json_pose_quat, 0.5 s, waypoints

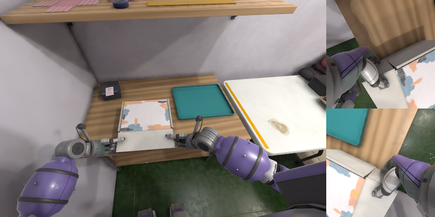R 354 -100 827, 40 81 -43, 9 -50 -86, 45, tips 16 5 124, 15 87 125, 6 43 74, -10 40 66. L 373 161 827, 28 -87 -41, -15 -47 87, 45, tips 16 -6 124, 15 -88 125, 7 -44 74, -10 -40 66. Base. Head -9 52. Camera 84 -11 1424, 61 -9 -78, -15 -99 0
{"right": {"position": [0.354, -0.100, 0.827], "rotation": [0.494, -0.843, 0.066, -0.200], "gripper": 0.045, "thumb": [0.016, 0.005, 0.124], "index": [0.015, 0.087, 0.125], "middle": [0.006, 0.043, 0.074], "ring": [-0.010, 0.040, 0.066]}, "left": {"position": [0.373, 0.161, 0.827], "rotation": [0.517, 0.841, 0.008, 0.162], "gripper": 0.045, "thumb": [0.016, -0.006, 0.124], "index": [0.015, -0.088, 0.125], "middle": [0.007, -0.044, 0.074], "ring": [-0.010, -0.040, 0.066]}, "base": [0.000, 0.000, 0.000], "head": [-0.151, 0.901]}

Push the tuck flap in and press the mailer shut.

{"right": {"position": [0.354, -0.100, 0.825], "rotation": [0.494, -0.844, 0.067, -0.200], "gripper": 0.031, "thumb": [0.015, 0.010, 0.125], "index": [0.014, 0.087, 0.125], "middle": [0.006, 0.043, 0.075]}, "left": {"position": [0.373, 0.161, 0.825], "rotation": [0.516, 0.841, 0.009, 0.162], "gripper": 0.030, "thumb": [0.019, -0.013, 0.125], "index": [0.015, -0.087, 0.125], "middle": [0.007, -0.044, 0.073]}, "base": [0.000, 0.000, -0.001], "head": [-0.132, 0.902]}
